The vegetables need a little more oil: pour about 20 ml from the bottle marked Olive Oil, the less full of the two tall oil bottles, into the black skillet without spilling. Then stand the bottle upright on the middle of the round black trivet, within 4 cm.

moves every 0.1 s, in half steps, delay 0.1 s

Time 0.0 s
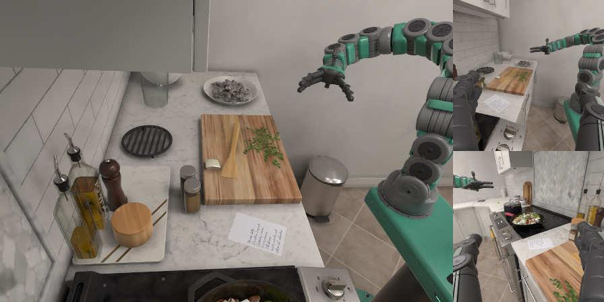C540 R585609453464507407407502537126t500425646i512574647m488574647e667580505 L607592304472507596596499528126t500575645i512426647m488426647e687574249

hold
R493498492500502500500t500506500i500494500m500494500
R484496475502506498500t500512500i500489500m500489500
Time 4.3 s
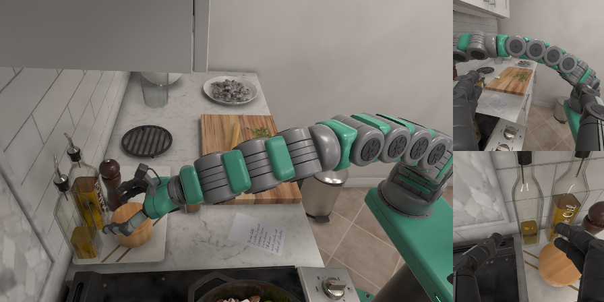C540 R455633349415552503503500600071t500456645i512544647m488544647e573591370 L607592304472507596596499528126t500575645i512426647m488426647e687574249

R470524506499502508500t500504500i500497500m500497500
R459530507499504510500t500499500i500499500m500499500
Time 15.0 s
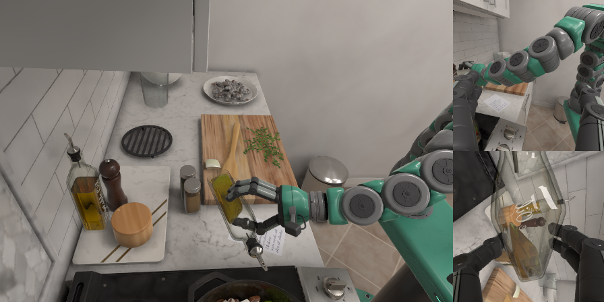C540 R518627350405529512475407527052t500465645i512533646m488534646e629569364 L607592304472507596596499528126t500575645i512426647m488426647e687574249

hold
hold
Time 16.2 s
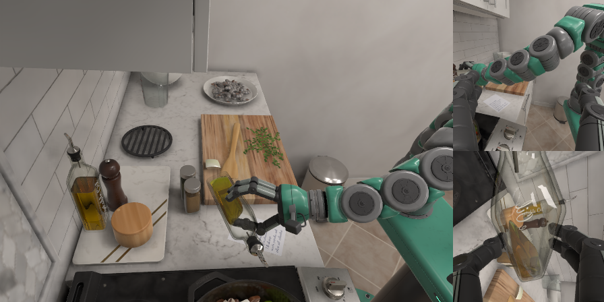C540 R518627350405529511475408529052t500465645i512533646m488534646e629568365 L607592304472507596596499528126t500575645i512426647m488426647e687574249

hold
hold
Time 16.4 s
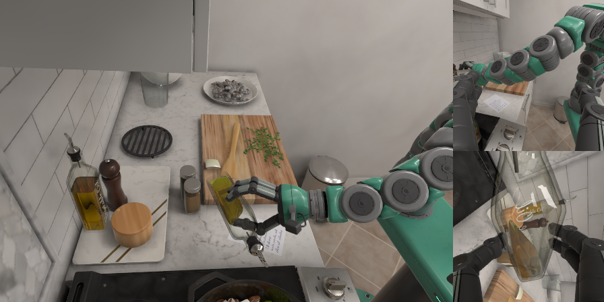C540 R518627350405529511475408529052t500465645i512533646m488534646e629568365 L607592304472507596596499528126t500575645i512426647m488426647e687574249

hold
hold
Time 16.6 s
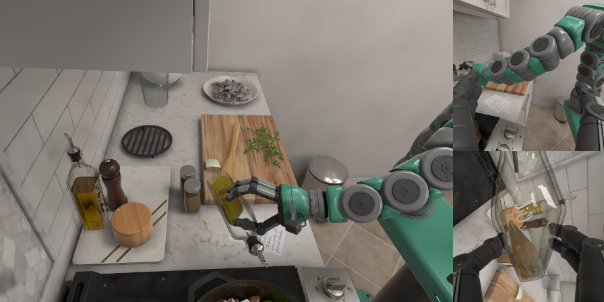C540 R518627350405529511475408529052t500465645i512533646m488534646e629568365 L607592304472507596596499528126t500575645i512426647m488426647e687574249

hold
hold
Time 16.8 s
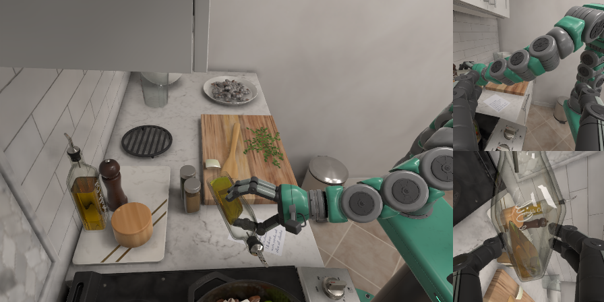C540 R518627350405529511475408529052t500465645i512533646m488534646e629568365 L607592304472507596596499528126t500575645i512426647m488426647e687574249

hold
hold
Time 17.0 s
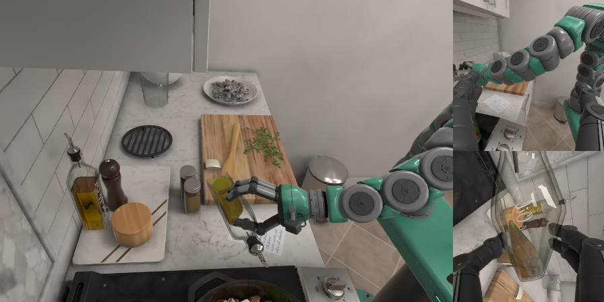C540 R518627350405529511475408529052t500465645i512533646m488534646e629568365 L607592304472507596596499528126t500575645i512426647m488426647e687574249

hold
hold
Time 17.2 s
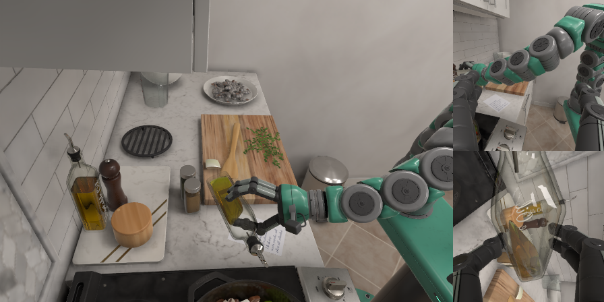C540 R518627350405529511475408529052t500465645i512533646m488534646e629568365 L607592304472507596596499528126t500575645i512426647m488426647e687574249

hold
hold
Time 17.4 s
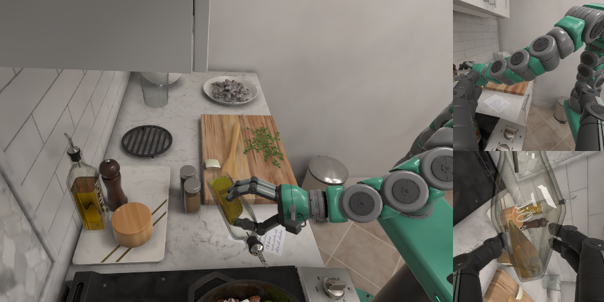C540 R518627350405529511475408529052t500465645i512533646m488534646e629568365 L607592304472507596596499528126t500575645i512426647m488426647e687574249

hold
hold
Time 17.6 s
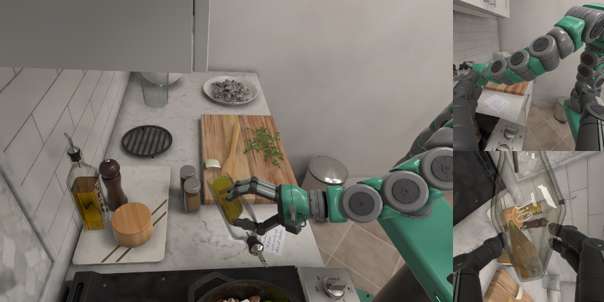C540 R518627350405529511475408529052t500465645i512533646m488534646e629568365 L607592304472507596596499528126t500575645i512426647m488426647e687574249

hold
hold
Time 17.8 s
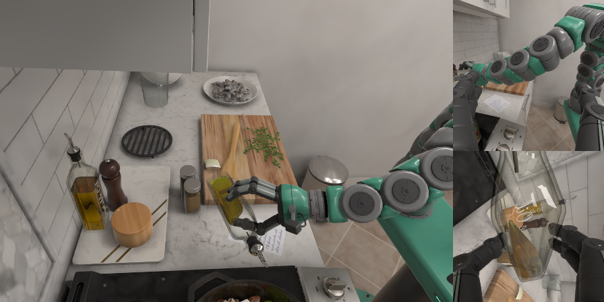C540 R518627350405529511475408529052t500465645i512533646m488534646e629568365 L607592304472507596596499528126t500575645i512426647m488426647e687574249

hold
hold
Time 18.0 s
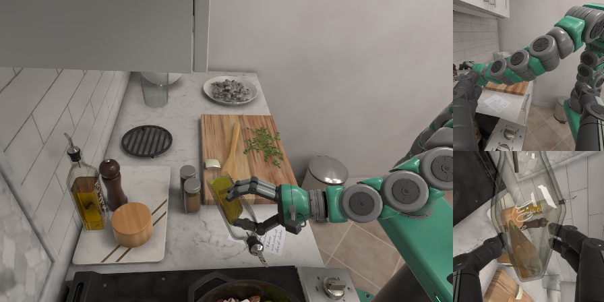C540 R518627350405529511475408529052t500465645i512533646m488534646e629568365 L607592304472507596596499528126t500575645i512426647m488426647e687574249

hold
hold
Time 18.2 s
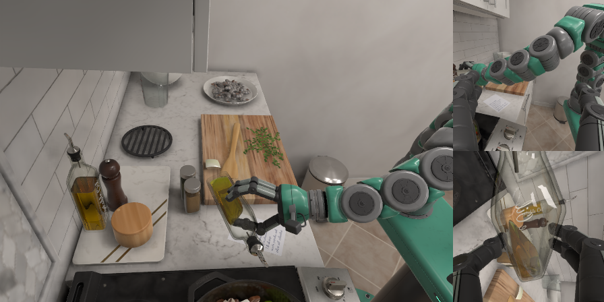C540 R518627350405529511475408529052t500465645i512533646m488534646e629568365 L607592304472507596596499528126t500575645i512426647m488426647e687574249

hold
hold
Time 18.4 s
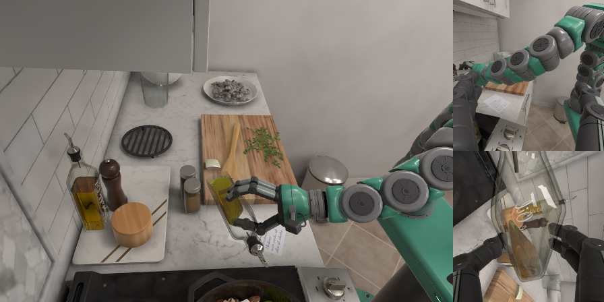C540 R518627350405529511475408529052t500465645i512533646m488534646e629568365 L607592304472507596596499528126t500575645i512426647m488426647e687574249

hold
hold
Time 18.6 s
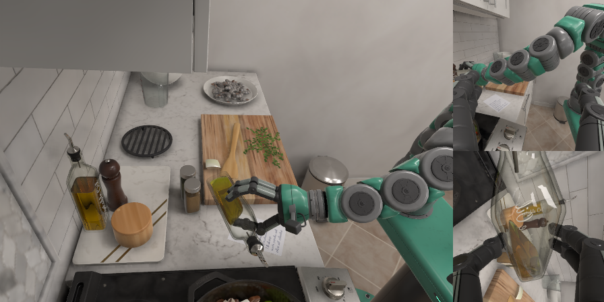C540 R518627350405529511475408529052t500465645i512533646m488534646e629568365 L607592304472507596596499528126t500575645i512426647m488426647e687574249

hold
hold
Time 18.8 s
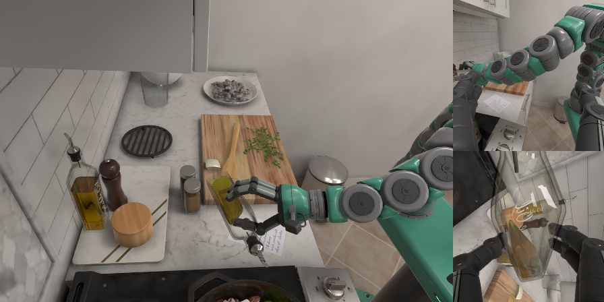C540 R518627350405529511475408529052t500465645i512533646m488534646e629568365 L607592304472507596596499528126t500575645i512426647m488426647e687574249

hold
hold
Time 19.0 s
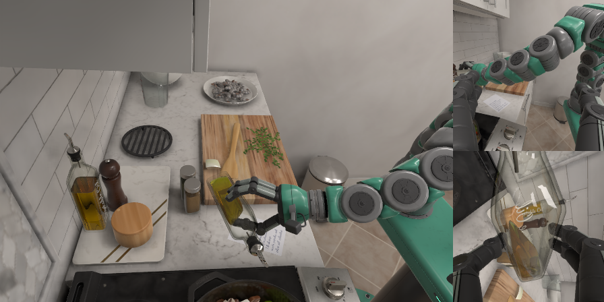C540 R518627350405529511475408529052t500465645i512533646m488534646e629568365 L607592304472507596596499528126t500575645i512426647m488426647e687574249

hold
hold
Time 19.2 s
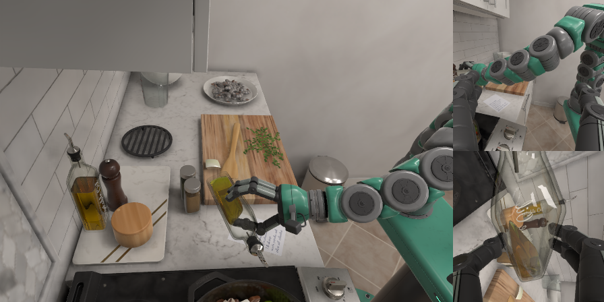C540 R518627350405529511475408529052t500465645i512533646m488534646e629568365 L607592304472507596596499528126t500575645i512426647m488426647e687574249

hold
hold
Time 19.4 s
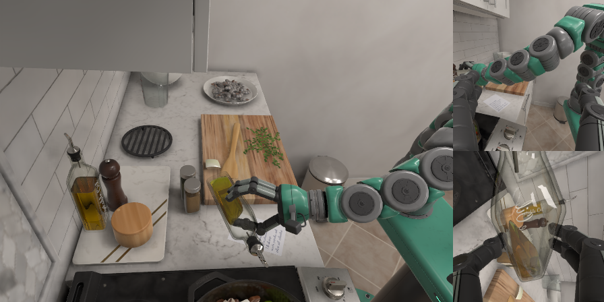C540 R518627350405529511475408529052t500465645i512533646m488534646e629568365 L607592304472507596596499528126t500575645i512426647m488426647e687574249

hold
hold
